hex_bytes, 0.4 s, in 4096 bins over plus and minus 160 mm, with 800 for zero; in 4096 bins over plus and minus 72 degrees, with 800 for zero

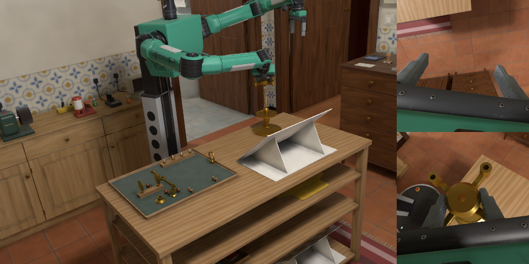R 287 600 1984, 13 71 70, 98 -1 -17, 54. L 523 419 2249, 0 100 0, -28 0 96, 110. Base. Camera 902, -4 40 92, 99 10 0

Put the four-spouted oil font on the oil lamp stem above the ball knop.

80181F96480F8097F899E800800800800800800000800800800
